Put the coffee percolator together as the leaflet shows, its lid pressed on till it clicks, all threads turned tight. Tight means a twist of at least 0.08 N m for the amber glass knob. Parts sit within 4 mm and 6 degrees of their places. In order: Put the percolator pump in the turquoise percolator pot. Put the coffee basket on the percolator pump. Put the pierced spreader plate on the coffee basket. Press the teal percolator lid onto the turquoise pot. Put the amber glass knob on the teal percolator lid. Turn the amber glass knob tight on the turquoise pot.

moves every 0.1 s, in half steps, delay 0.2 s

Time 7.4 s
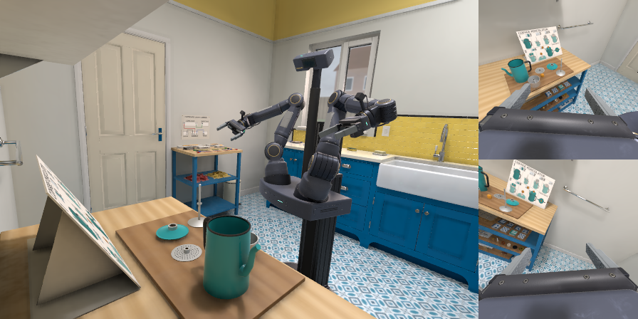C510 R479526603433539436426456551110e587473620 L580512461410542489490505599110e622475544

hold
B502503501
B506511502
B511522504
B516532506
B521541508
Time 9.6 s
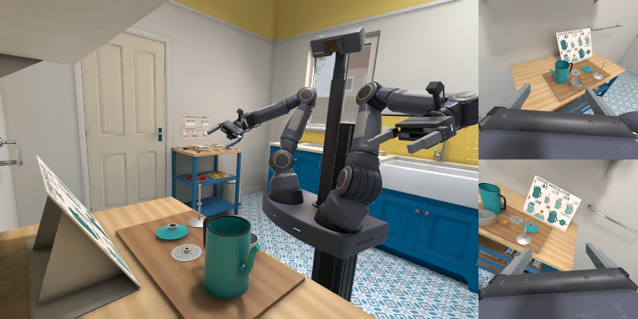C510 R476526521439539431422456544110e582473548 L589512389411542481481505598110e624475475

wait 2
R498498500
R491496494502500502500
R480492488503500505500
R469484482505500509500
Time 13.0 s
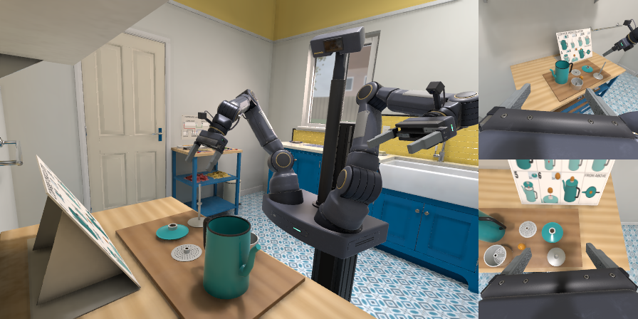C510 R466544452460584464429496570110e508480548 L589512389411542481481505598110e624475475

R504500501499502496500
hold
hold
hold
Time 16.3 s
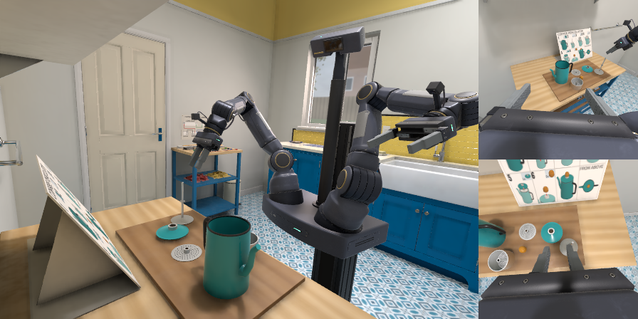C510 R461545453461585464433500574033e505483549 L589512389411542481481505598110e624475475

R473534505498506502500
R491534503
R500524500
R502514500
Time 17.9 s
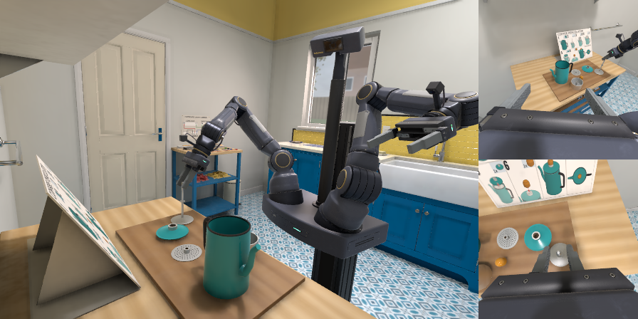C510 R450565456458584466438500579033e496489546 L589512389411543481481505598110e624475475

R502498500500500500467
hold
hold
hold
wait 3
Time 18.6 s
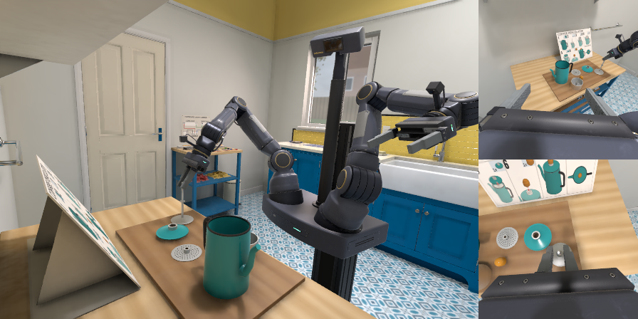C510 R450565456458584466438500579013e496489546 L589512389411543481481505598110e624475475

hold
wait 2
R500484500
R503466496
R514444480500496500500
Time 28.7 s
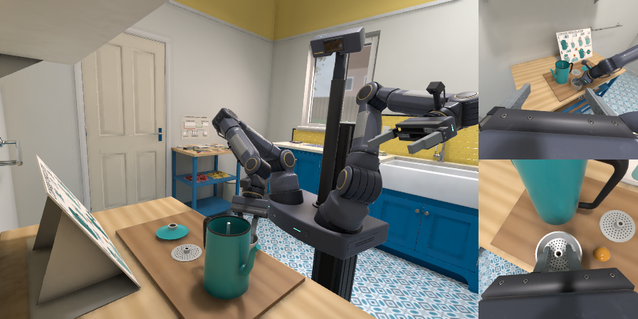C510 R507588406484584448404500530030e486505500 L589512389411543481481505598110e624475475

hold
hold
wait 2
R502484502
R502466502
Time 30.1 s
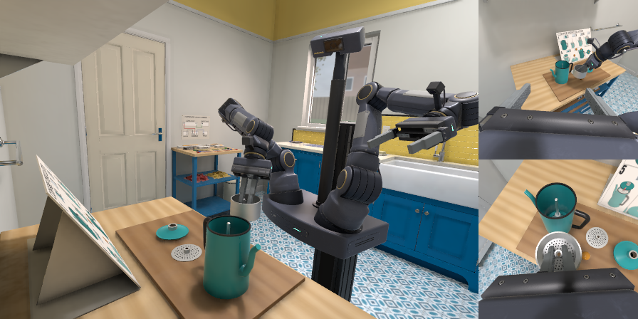C510 R507555405483584448405500530014e492494509 L589512389411542481481505598110e624475475

R470458414500512500500
R467480401500512500500
R466496403498512502500
R470502416498512502500
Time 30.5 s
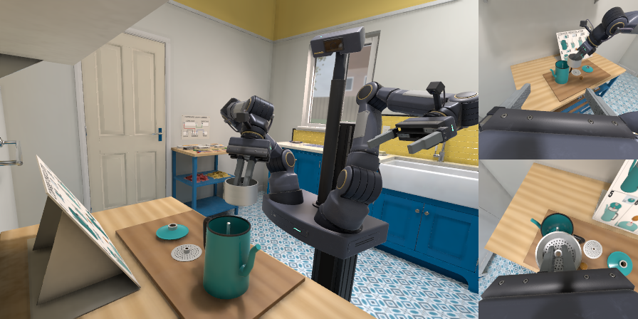C510 R502542391481584450407500536014e495494499 L589512389412542481481505598110e624475475

R479508444498508502500
R490516474
R495518493498502502500
R498518500
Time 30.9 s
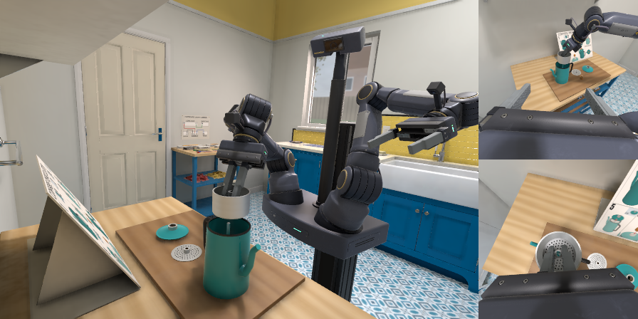C510 R497544376478584451409500542014e499501482 L589512388412543481481505598110e624475475

R502510502
hold
R501498504
hold
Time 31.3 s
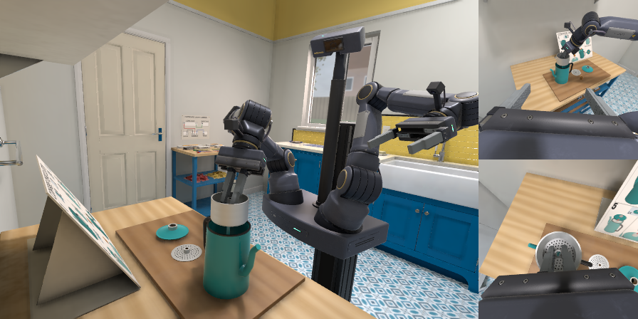C510 R497547375477584451409500542014e499503481 L589512388411543481481505598110e624475475

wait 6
R501506504
R499514504
R499520504
R501520504
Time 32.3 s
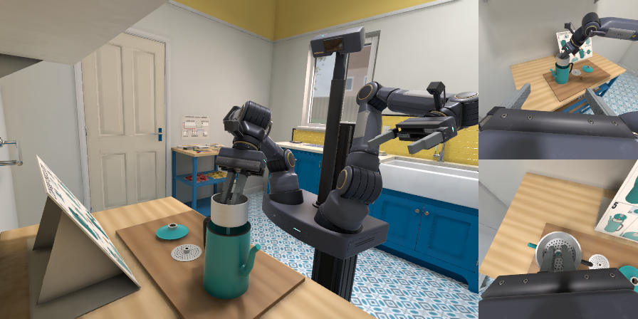C510 R497548375477584451409500542014e499503482 L589512388411543481481505598110e624475475

R502524502
R502530502
R500544502
R499552504
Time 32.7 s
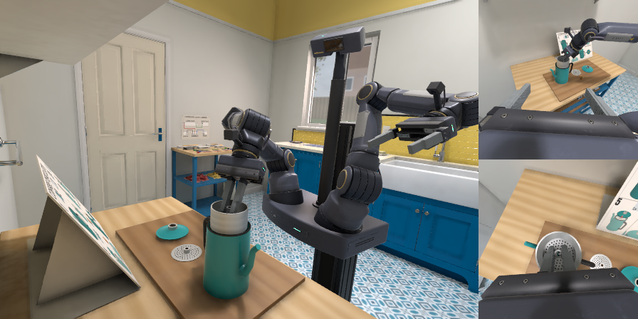C510 R497554375477584451409500542014e497504482 L589512389411543481481505598110e624475475

R501552504
R504542503
R502532502
R502520502
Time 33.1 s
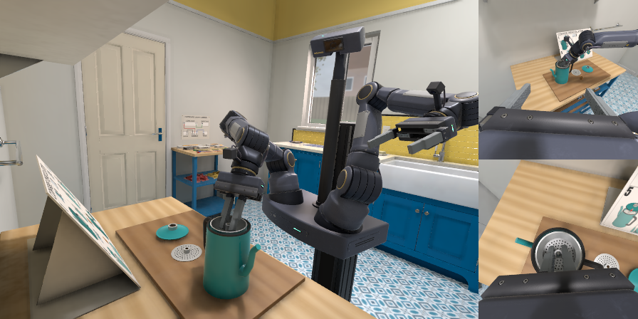C510 R497564375477584450409500542014e496507481 L589512388411543481481505598110e624475475

R502510502
hold
hold
R499502504500500500512
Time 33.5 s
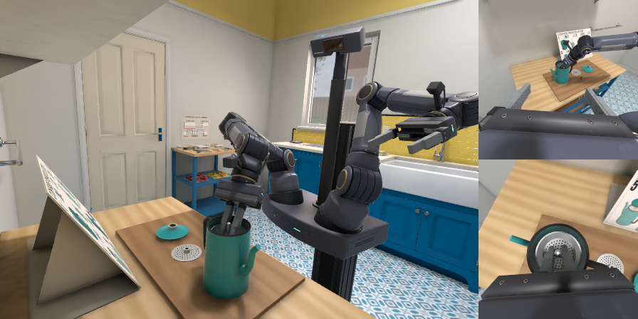C510 R497568375477584450409500542014e495508481 L589512389411543481481505598110e624475475

hold
hold
R500502502502500500500
hold
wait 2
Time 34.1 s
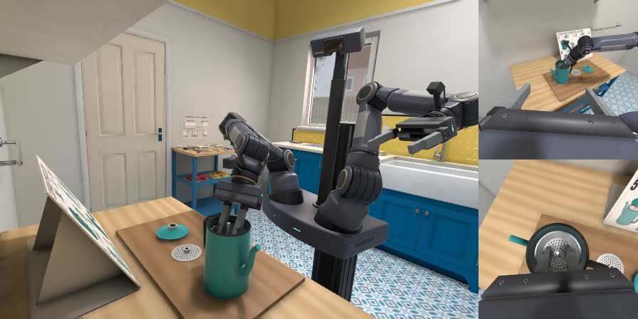C510 R496568375477584451409500542026e495508481 L589512389411543481481505598110e624475475

hold
R502484502
R502470502
R502446502
R499430504500500500508
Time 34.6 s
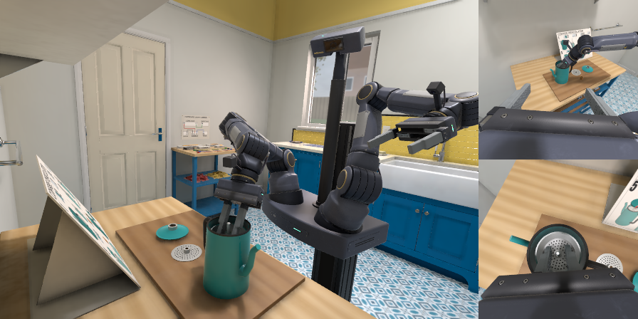C510 R496565375476584451409500543026e496508481 L589512388411543481481505598110e624475475

R489432514
R477448526498502500500
R456472545498504500500
R439488560498504500500
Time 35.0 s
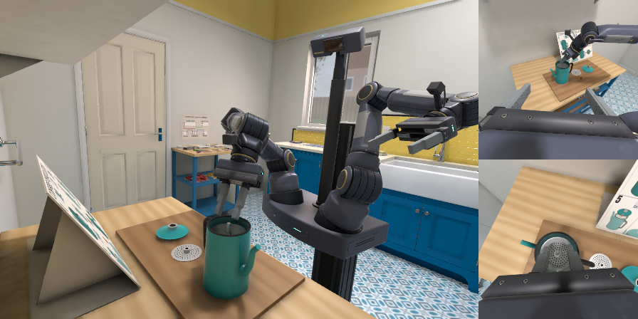C510 R494553378476584451410500543034e496503484 L589512388411542481481505598110e624475475

R427498570498506502500
R429506569498506502500
R436526562500506502500
R448550552500506500500e470514545
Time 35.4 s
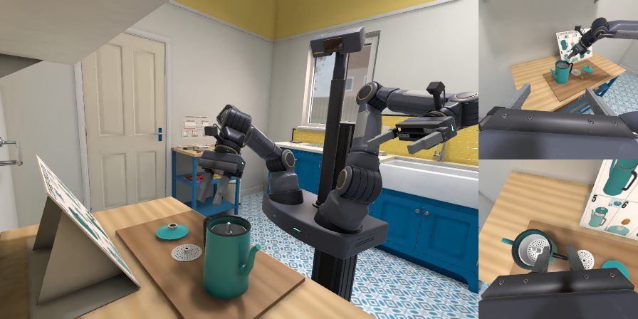C510 R480552391474583450411500547034e490500498 L589512389411542481481505598110e624475475

R460572542498506500500
R466588535498506500500
R471590529498506502500
R473590528500506502500
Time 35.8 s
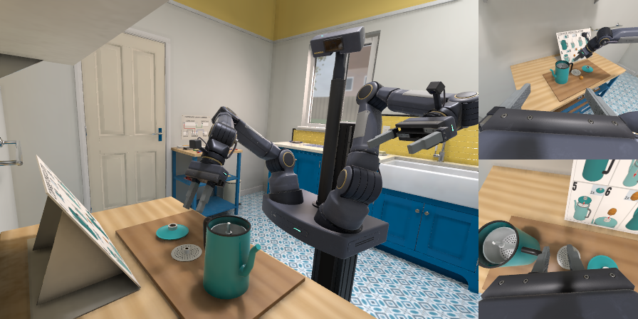C510 R471564399472582450413500550034e485503505 L589512389411543481481505598110e624475475

R482574519
R492560511500502500500
R499540506
R502526502
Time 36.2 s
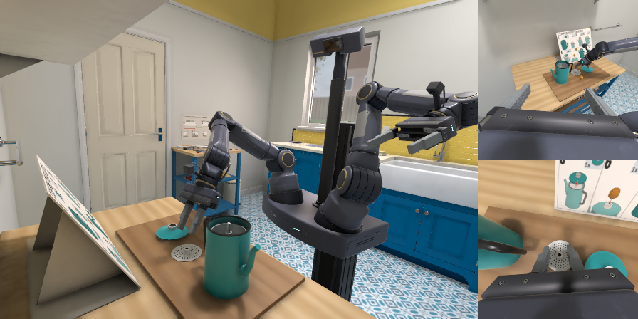C510 R466583404470582451415500553034e481509506 L589512389412543481481505598110e624475475

R502512502
hold
hold
hold
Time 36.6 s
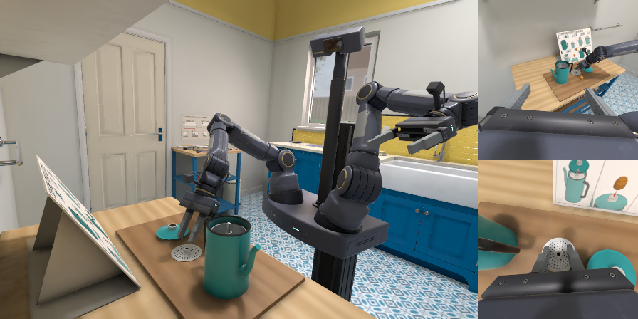C510 R466587404469582451415500553034e481510506 L589512389411543481481505598110e624475475

R502506500
R502518498
R502528498
R502532500
R504526503
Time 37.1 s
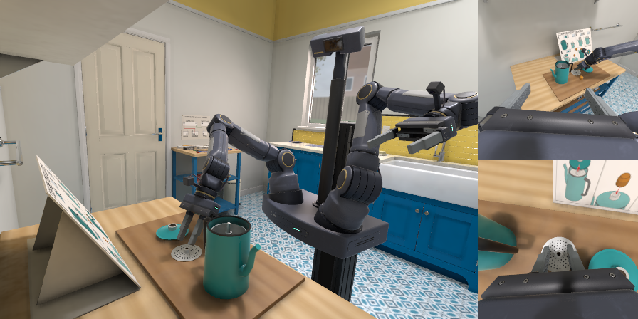C510 R466590404469582451415500553034e480512504 L589512389411543481481505598110e624475475

R504520503
hold
hold
R500498500
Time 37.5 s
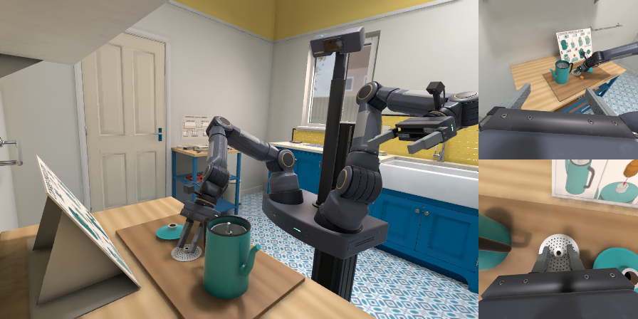C510 R466595404470582451415500553034e480514503 L589512389412543481481505598110e624475475

R500498500500500500466
hold
R502498502
hold
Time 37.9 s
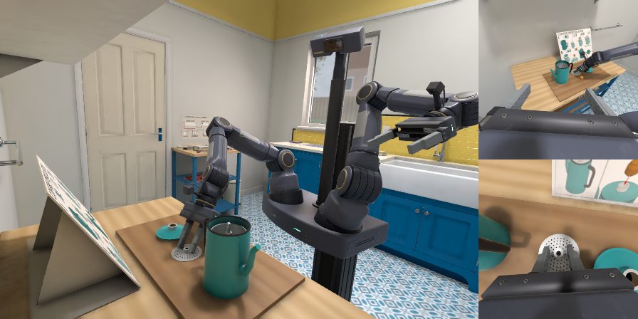C510 R466595403470582451415500553034e480514503 L589512389411543481481505598110e624475475

hold
hold
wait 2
R502486502
R502468502
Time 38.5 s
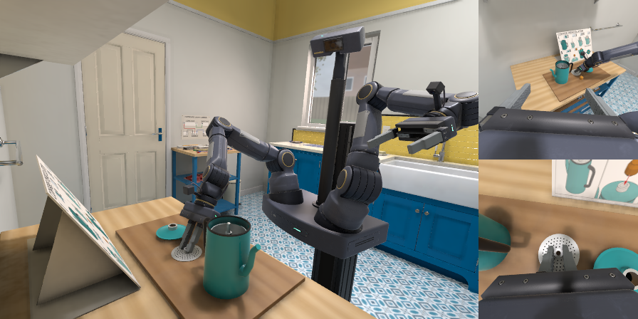C510 R466595404470582451415500553017e480514503 L589512389411543481481505598110e624475475

R502440500
R502418500e509472520
R502404500
R502394498
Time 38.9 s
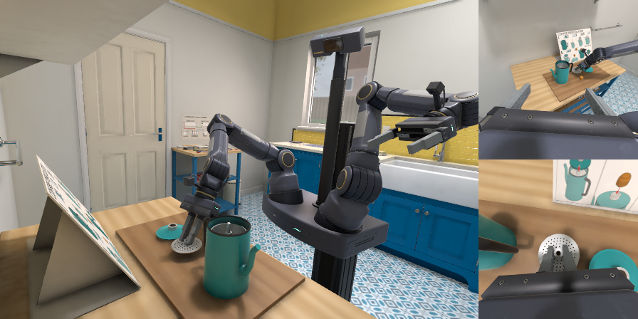C510 R467584404470582451415500553017e481509506 L589512389411542481481505598110e624475475

R512392492
R521394483500498500500
R533406471500496500500
R546416457498494500500
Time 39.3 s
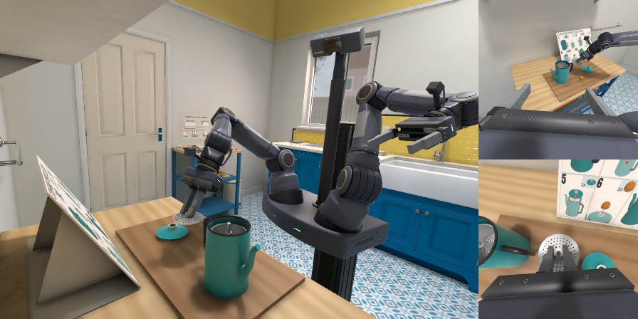C510 R468562402470582451415500552017e485502508 L589512389411543481481505598110e624475475

R563440444498494500500
R574464436500492500500
R577484430500492502500
R575494430500492502500
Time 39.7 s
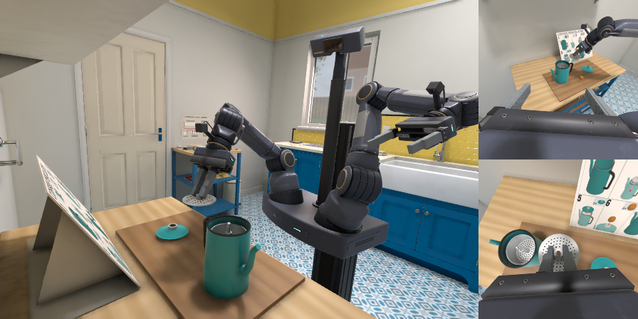C510 R478550392472582450413501549017e489499502 L589512389412543481481505598110e624475475

R570500437500492500500
R560502449498492500500
R536508470
R519516487
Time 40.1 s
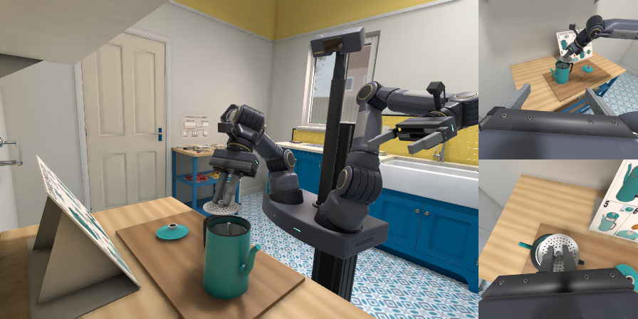C510 R493549378475582449410500544017e496501487 L589512388412543481481505598110e624475475

R505518497
R502514502
R501508504
hold
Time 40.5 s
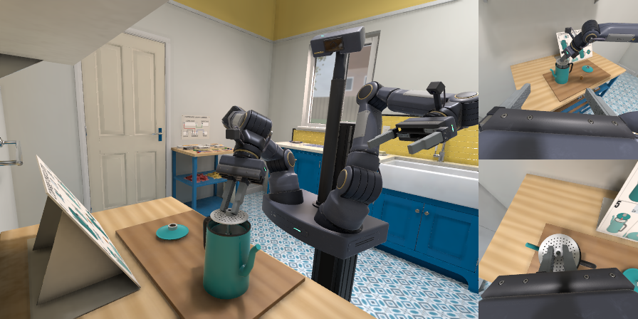C510 R497552375475581447410500543017e498503483 L589512389411543481481505598110e624475475

hold
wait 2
R499506504502498500500
R499514504
R499520506
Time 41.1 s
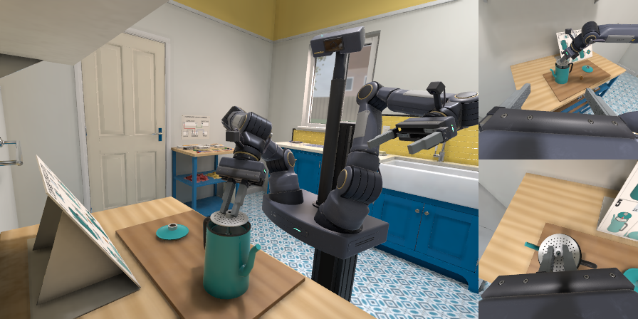C510 R497554375476582448409500542017e497503483 L589512389411542481481505598110e624475475

R501520504
R501522504
R502520502
R502518502
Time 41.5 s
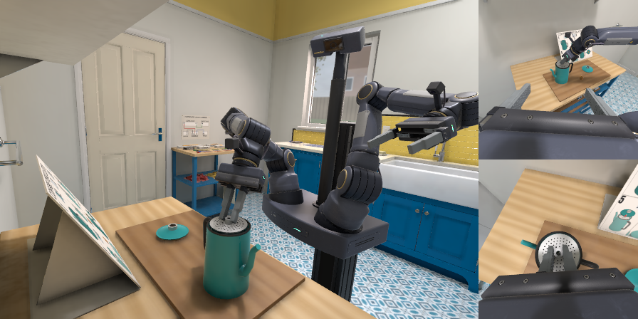C510 R497558375476582448409500542017e496504483 L589512389411543481481505598110e624475475

R502516502
R500510502
hold
hold
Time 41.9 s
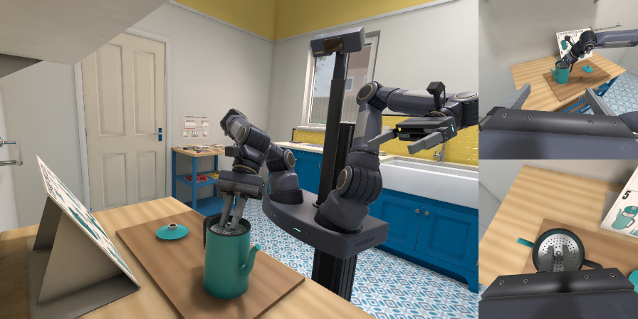C510 R497562375476582448409500542017e496505482 L589512389411543481481505598110e624475475

R502500502500502500513
hold
hold
hold
hold
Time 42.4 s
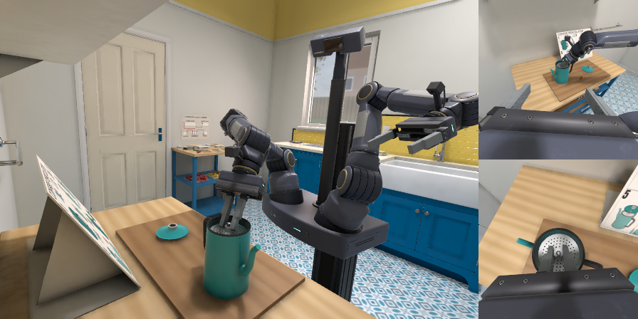C510 R497562375475582448410500543017e496505482 L589512389411542481481505598110e624475475

hold
hold
hold
R499486504
R499472504500500500517
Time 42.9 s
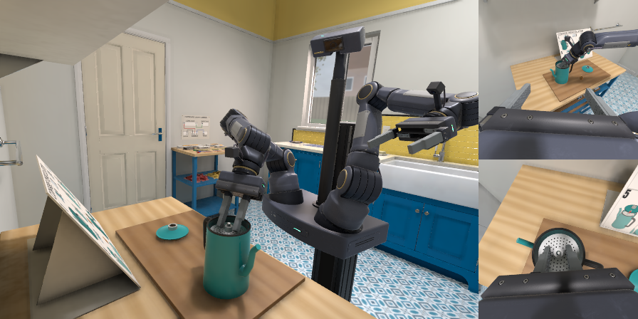C510 R497562375476582448409500543030e496505482 L589512389411543481481505598110e624475475

R497454508
R489444514
R472456534500504500500e488486532
R454480553500510500500
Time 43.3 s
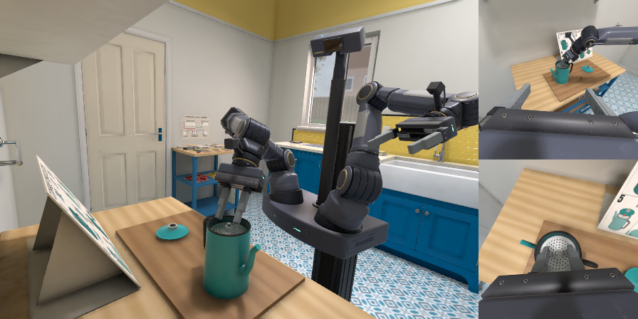C510 R495554377476582448409500543047e497502484 L589512388411542481481505598110e624475475

R439494571500512500500
R434500578500512500500
R429508581500512500500
R429518581500514500500
